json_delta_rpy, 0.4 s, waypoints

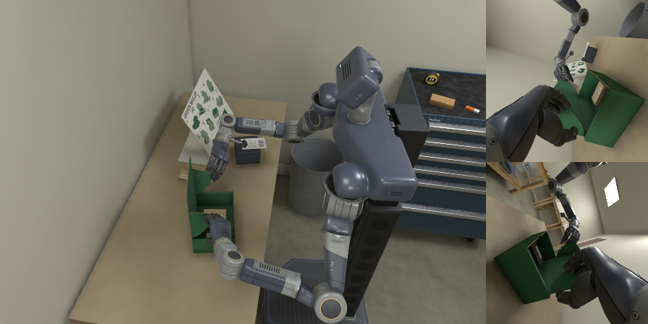R 499 -138 145, 46 55 -70, -34 84 43, 42, tips 15 18 124, 21 75 126, 4 75 126, -13 75 121, -27 78 109. L 473 139 145, 55 -45 -70, 18 89 -43, 41, tips 15 -19 124, 21 -75 125, 4 -76 126, -12 -75 122, -28 -78 109. Base. Camera 349 968 1241, 2 -74 -68, -100 -5 2

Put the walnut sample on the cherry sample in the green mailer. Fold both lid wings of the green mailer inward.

{"right": {"position": {"x": 7.4, "y": -26.9, "z": 0.4}, "rotation": {"roll": -0.1, "pitch": 0.0, "yaw": 0.0}, "thumb": {"thumb_x": 0.1, "thumb_y": -0.1, "thumb_z": 0.0}, "index": {"index_x": 0.5, "index_y": 0.5, "index_z": -0.3}, "middle": {"middle_x": -0.5, "middle_y": 0.4, "middle_z": 0.0}, "ring": {"ring_x": -0.2, "ring_y": 0.5, "ring_z": 0.1}, "little": {"little_x": -0.1, "little_y": 0.2, "little_z": 0.2}}, "left": {"position": {"x": 1.7, "y": 26.1, "z": -0.6}, "rotation": {"roll": 0.2, "pitch": 0.1, "yaw": 0.1}, "thumb": {"thumb_x": 0.1, "thumb_y": 0.0, "thumb_z": 0.0}, "index": {"index_x": 0.0, "index_y": -0.1, "index_z": 0.0}, "middle": {"middle_x": -0.4, "middle_y": -0.5, "middle_z": 0.0}, "ring": {"ring_x": -1.0, "ring_y": -1.0, "ring_z": -1.0}, "little": {"little_x": -0.1, "little_y": 0.0, "little_z": 0.0}}, "base": {"forward": 0.1, "left": -0.2, "turn_left": 0.0}}
